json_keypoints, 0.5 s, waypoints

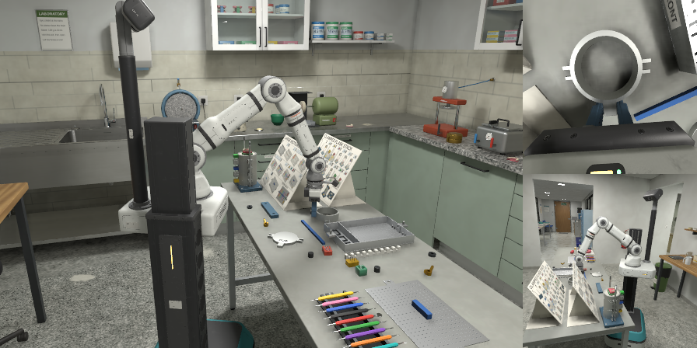R 264 -482 24, 0 0 -100, -100 2 0, 22. Base. Camera -1371 -449 713, 95 11 -30, 12 -99 0
{"arm": {"points": [264.1, -482.0, 144.3, 284.7, -482.4, 24.3, 243.2, -481.7, 24.4]}, "base": [0.0, 0.0, 0.000]}

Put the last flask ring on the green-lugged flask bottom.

{"arm": {"points": [256.9, -411.3, 278.6, 267.0, -410.9, 158.6, 247.1, -412.2, 158.6]}, "base": [0.1, -0.1, 0.000]}
